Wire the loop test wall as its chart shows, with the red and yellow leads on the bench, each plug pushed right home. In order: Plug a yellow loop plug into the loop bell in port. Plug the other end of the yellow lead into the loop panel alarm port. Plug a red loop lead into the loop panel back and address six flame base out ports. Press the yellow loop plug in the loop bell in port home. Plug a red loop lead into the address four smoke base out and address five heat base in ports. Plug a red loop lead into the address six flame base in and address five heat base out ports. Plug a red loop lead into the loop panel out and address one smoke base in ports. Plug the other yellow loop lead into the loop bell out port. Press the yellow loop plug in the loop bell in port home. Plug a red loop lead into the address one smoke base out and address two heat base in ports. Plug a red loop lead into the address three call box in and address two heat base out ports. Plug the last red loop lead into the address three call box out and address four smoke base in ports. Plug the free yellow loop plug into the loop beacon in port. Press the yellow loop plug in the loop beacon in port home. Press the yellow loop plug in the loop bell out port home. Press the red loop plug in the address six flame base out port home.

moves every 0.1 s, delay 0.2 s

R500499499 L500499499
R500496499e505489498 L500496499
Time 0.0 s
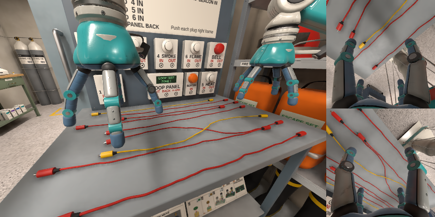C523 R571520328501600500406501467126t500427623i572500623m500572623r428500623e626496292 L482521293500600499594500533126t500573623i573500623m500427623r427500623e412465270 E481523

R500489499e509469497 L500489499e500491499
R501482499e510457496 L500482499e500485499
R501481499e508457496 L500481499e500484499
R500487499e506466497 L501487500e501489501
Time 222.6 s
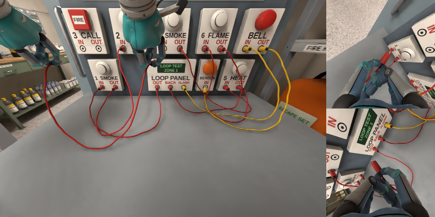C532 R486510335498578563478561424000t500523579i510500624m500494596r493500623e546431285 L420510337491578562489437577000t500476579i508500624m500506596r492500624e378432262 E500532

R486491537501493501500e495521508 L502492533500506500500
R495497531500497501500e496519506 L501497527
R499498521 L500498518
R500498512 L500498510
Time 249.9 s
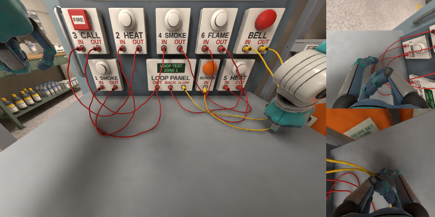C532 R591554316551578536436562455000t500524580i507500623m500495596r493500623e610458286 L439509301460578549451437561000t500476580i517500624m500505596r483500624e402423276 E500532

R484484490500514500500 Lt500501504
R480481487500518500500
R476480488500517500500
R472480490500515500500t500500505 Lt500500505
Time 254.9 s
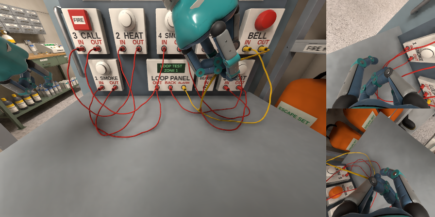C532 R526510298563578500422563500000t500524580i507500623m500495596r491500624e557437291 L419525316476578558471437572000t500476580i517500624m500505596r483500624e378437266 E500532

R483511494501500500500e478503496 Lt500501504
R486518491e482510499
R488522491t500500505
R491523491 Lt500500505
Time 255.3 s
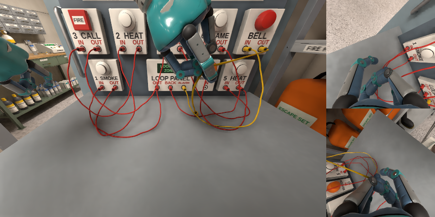C532 R518514296563578500422563500000t500524579i507500623m500495596r490500625e548438289 L419524316476578558471437572000t500477579i517500624m500505596r483500624e378437266 E500532

R493525492
R494525493 Lt500500506
R494524493
R495520494
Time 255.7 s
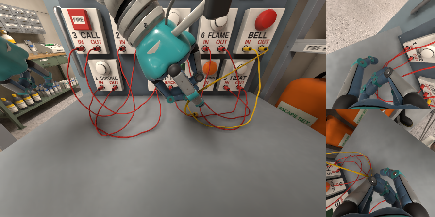C532 R515525293563578500422563500000t500524579i507500623m500494596r489500625e543445290 L419524316476578558471437572000t500476579i517500624m500506596r483500624e378437266 E500532

R497514495t500500504
R498507496 Lt500500504
Lt500501504
hold
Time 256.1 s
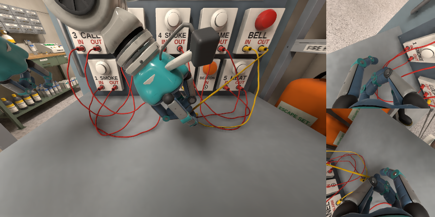C532 R514532291563578500422563500000t500524580i507500623m500495596r489500625e541450290 L419524316476578558471437572000t500476580i517500624m500505596r483500624e378437266 E500532

Rt500500505
Lt500500505
hold
Lt500500506
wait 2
R503494499t500500504
R507489499t500499504e506490500 Lt500500504
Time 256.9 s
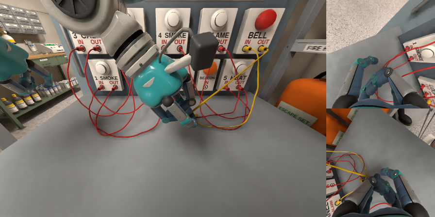C532 R514532291563578500422563500000t500524580i507500623m500495596r490500625e541450290 L419524316476578558471437572000t500476580i517500624m500505596r483500624e378437266 E500532

R511483499e511485500 Lt500501504
R514480499e514483500
R516481496t500500505e516483500
R516485492e515486500 Lt500500505
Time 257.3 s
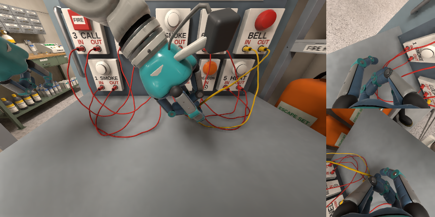C532 R518526291563578500422563500000t500523579i507500623m500494596r492500624e545444290 L419525316476578558471437572000t500477579i517500624m500505596r483500624e378437266 E500532

R515492486t500500506e512488499
R515498481 Lt500500506
R515503479
R514507481
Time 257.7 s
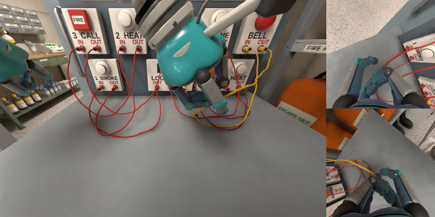C532 R525523286563578500422563500000t500524579i507500623m500494596r492500624e551439290 L419524316476578558471437572000t500476579i517500624m500506596r483500624e378437266 E500532

R513513484t500500504
R512517486 Lt500500504
R512519487 Lt500501504
R513519488
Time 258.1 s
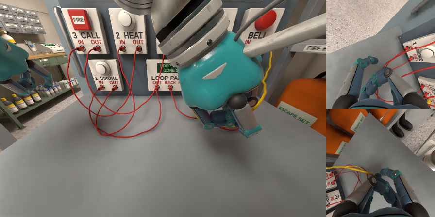C532 R531528279563578500422563500000t500524580i507500623m500495596r492500624e552441291 L419524316476578558471437572000t500476580i517500624m500505596r483500624e378437266 E500532

R512520489
R512521490t500500505 Lt500500505
R512521492
R512522493 Lt500500506
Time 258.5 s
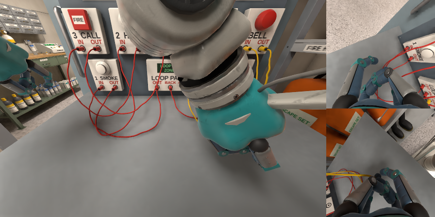C532 R536537275563578500422563500000t500524579i507500623m500494596r492500624e553447293 L419524316476578558471437572000t500477579i517500624m500506596r483500624e378437266 E500532

R511522493e498514503
R511521494
R509517495t500500504
R506512496 Lt500500504
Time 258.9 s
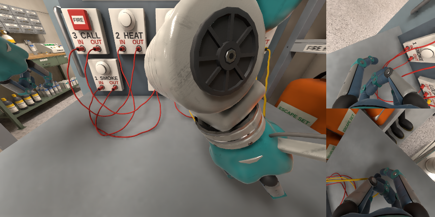C532 R541547272563578500422563500000t500524580i507500623m500495596r492500624e552453294 L419525316476578558471437572000t500476580i517500624m500505596r483500624e378437266 E500532

R503505497 Lt500501504
hold
R500499499t500500505
Lt500500505
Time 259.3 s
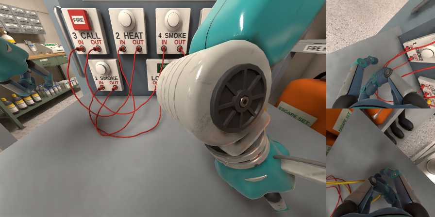C532 R543551271563578500422563500000t500524579i507500623m500495596r492500624e552456295 L419525316476578558471437572000t500477579i517500624m500505596r483500624e378437266 E500532

hold
Lt500500506
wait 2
Rt500500504i506500500r494500500
Rt500499504 Lt500500504
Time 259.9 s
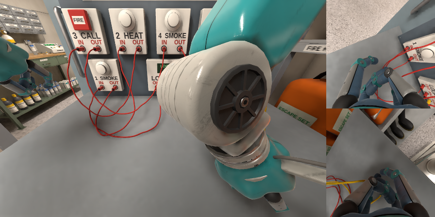C532 R543551271563578500422563500000t500524580i507500623m500495596r492500624e552456295 L419525316476578558471437572000t500476580i517500624m500505596r483500624e378437266 E500532

Ri506500500r494500500 Lt500501504
Ri506500501r495500500
Rt500500505
Rr498500499 Lt500500505
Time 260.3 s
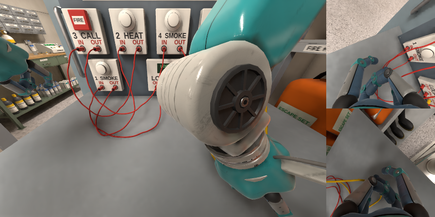C532 R543551271563578500422563500000t500523579i513500623m500494596r485500624e552456295 L419525316476578558471437572000t500477579i517500624m500505596r483500624e378437266 E500532

Rt500500506i502500500
Lt500500506
hold
hold
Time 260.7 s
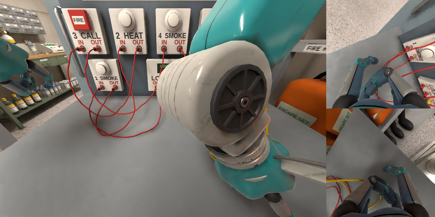C532 R543551271563578500422563500000t500524579i516500623m500494596r484500623e552456295 L419525316476578558471437572000t500476579i517500624m500506596r483500624e378437266 E500532

R500500502t500500504
R500500506 Lt500500504
R500497509 Lt500501504
R500492511
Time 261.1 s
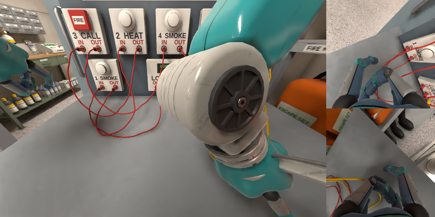C532 R543551273563578500422563500000t500524580i517500623m500495596r484500623e553456295 L419525316476578558471437572000t500476580i517500624m500505596r483500624e378437266 E500532

R500485511500499500500
R500480511500496500500t500500505 Lt500500505
R498478513500490500500
R496478516500484500500 Lt500500506
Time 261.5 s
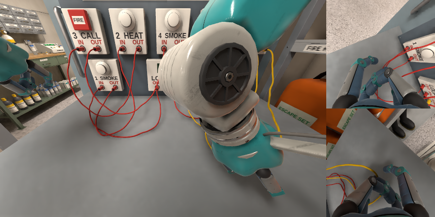C532 R543546278563578501422563498000t500524579i517500623m500494596r484500623e556451295 L419525316476578558471437572000t500477579i517500624m500506596r483500624e378437266 E500532

R496479518500479500500
R496480518500477500500
R496484515501481500500t500500504e499482494
R497488510501487500500e498487495 Lt500500504
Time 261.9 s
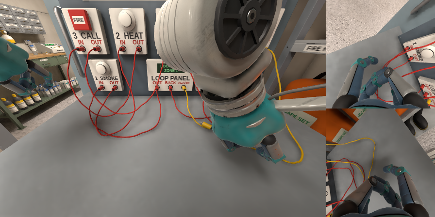C532 R541537286559578519426562476000t500524580i517500623m500495596r484500623e556443293 L419525316476578558471437572000t500476580i517500624m500505596r483500624e378437266 E500532

R499493505500493499500 Lt500501504
hold
Rt500500505
Lt500500505
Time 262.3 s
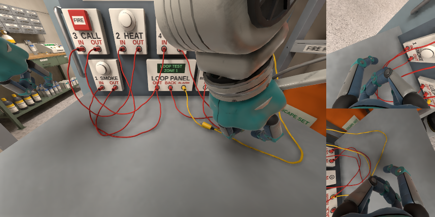C532 R540535289557578526430563467000t500524579i517500623m500494596r484500623e556440291 L419525316476578558471437572000t500477579i517500624m500506596r483500624e378437266 E500532

hold
Lt500500506
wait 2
R500500500500496500500t500500504
R501501501500492500500t500499504 Lt500500504
R502503503500486500500 Lt500501504
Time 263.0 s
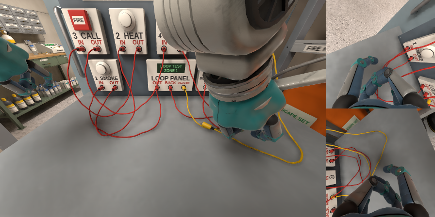C532 R540535289557578527430563467000t500524580i517500623m500495596r484500623e556440291 L419525316476578558471437572000t500476580i517500624m500505596r483500624e378437266 E500532

R503504505500480500500
R503505506500475500500t500500505
R503505507500473500500 Lt500500505
R504506507500472500500t500500506
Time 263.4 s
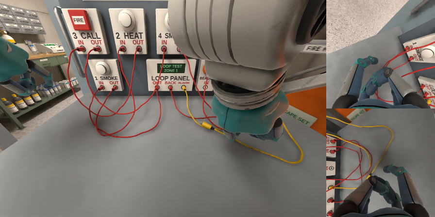C532 R541537291549578539440563451000t500523579i517500623m500494596r484500623e556439291 L419525316476578558471437572000t500477579i517500624m500506596r483500624e378437266 E500532

R504506507500472500500 Lt500500506
R504506507500472500500
R504506508500472500500
R504506508500472500500t500500504
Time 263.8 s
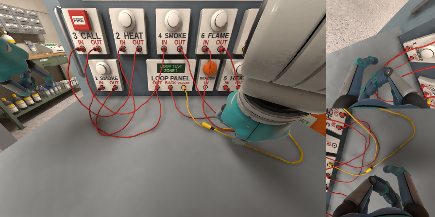C532 R542540295529578555464562430000t500524580i517500623m500494596r484500623e559439292 L419525316476578558471437572000t500476580i517500624m500506596r483500624e378437266 E500532

R503506508500472500500 Lt500500504
R504506508500471500500 Lt500501504
R504506508500471500500e538504502
R504506507500472500500e553513500
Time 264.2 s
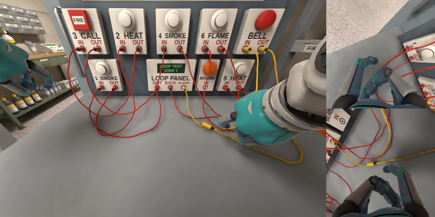C532 R543543299504578562496562422000t500524580i517500623m500495596r484500623e567438292 L419525316476578558471437572000t500476580i517500624m500505596r483500624e378437266 E500532

R505506508500472500500t500500505e562513496 Lt500500505
R504506509500472500500e564513490
R504506509500472500500e560513485 Lt500500506
R504506508500474500500e550512483
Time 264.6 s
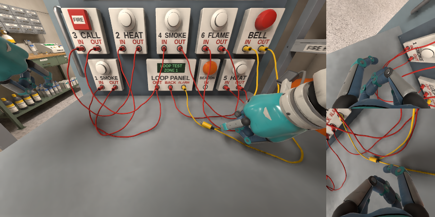C532 R544546302478578558528562427000t500524579i517500623m500494596r484500623e591443290 L419525316476578558471437572000t500477579i517500624m500506596r483500624e378437266 E500532

R503504507500477500500e539510484
R502503505500483500500t500500504e527508488
R501501503500489500500 Lt500500504
R501500501500495500500 Lt500501504
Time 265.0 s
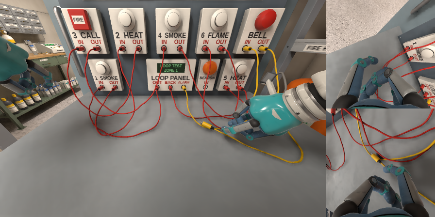C532 R545548305459578547552562442000t500524580i517500623m500495596r484500623e608447284 L419524316476578558471437572000t500476580i517500624m500505596r483500624e378437266 E500532

hold
Rt500500505
R500499499500500501500 Lt500500505
hold
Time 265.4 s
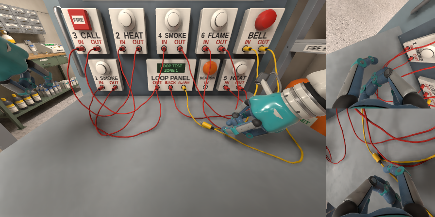C532 R545549306456578544556562445000t500524579i517500623m500495596r484500623e610447283 L419524316476578558471437572000t500477579i517500624m500506596r483500624e378437266 E500532

R500499500500500500500 Lt500500506
hold
hold
R495503505500498500500t500500504e500508502
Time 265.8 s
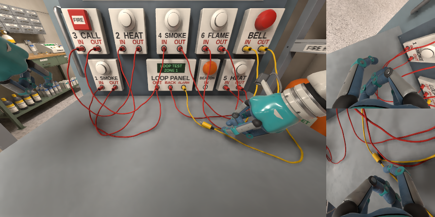C532 R545549306455578544556563446000t500524579i517500623m500495596r484500623e610448283 L419524316476578558471437572000t500476580i517500624m500506596r483500624e378437266 E500532

R491508511500496500500t500499504e498513505 Lt500500504
R490513513e494517508 Lt500501504
R489513512501498500500
R491511509t500500505
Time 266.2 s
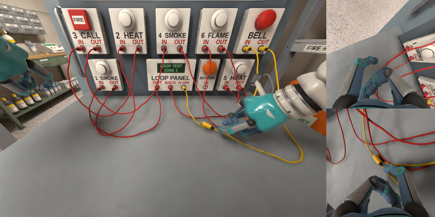C532 R542552309454578542558563447000t500523579i517500623m500495596r484500623e609452285 L419524316476578558471437572000t500476580i517500624m500505596r483500624e378437266 E500532

R494508505 Lt500500505
R497504502t500500506
Lt500500506
hold
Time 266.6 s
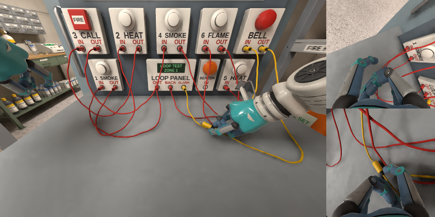C532 R539557313453578542558563449000t500524579i517500623m500494596r484500623e606456288 L419524316476578558471437572000t500476579i517500624m500506596r483500624e378437266 E500532

hold
Rt500500504
Lt500500504
Lt500501504
hold
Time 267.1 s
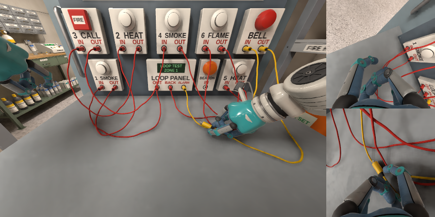C532 R539557313453578542558563449000t500524579i517500623m500495596r484500623e606456288 L419524316476578558471437572000t500477579i517500624m500505596r483500624e378437266 E500532

hold
R502499499t500500505 Lt500500505
R503499499
Lt500500506
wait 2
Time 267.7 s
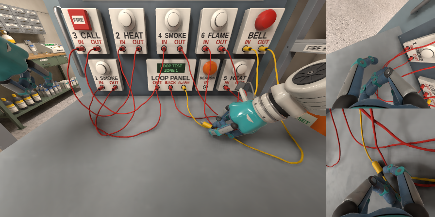C532 R540557313453578542558563449000t500524579i517500623m500494596r484500623e607456287 L419524316476578558471437572000t500476579i517500624m500506596r483500624e378437266 E500532

Rt500500504i497500500r503500500
Ri494500500r506500500 Lt500500504
Ri494500500r506500500 Lt500501504
Ri494500500r506500500
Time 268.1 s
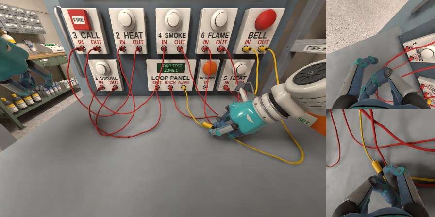C532 R540557313453578542558563448000t500524580i515500624m500495596r485500623e607456287 L419524316476578558471437572000t500476580i517500624m500505597r483500624e378437266 E500532

Rt500500505i494500500r506500500
Lt500500505
Ri496500499
Ri494500498r504500499 Lt500500506
